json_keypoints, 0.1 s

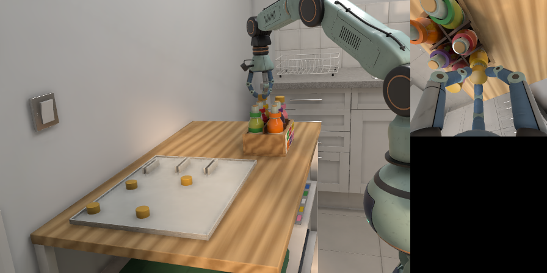R 454 -472 190, 0 0 -100, 49 -87 0, 29, tips 0 -22 146, 19 11 145, -20 11 145. Base. Camera 127 1021 478, 34 -90 -28, -94 -34 -8
{"arm": {"points": [454.4, -472.2, 309.5, 442.0, -451.0, 189.5, 466.0, -493.3, 189.5], "thumb": [0.0, -22.4, 146.0], "index": [19.0, 11.4, 145.3], "middle": [-19.5, 11.0, 145.3]}, "base": [0.0, 0.0, 0.000]}

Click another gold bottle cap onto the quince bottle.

{"arm": {"points": [454.4, -472.1, 295.5, 445.9, -457.9, 175.5, 462.1, -486.4, 175.5], "thumb": [0.0, 6.6, 128.9], "index": [-13.1, -9.6, 121.3], "middle": [13.5, -8.0, 121.3]}, "base": [-0.1, -0.2, 0.000]}
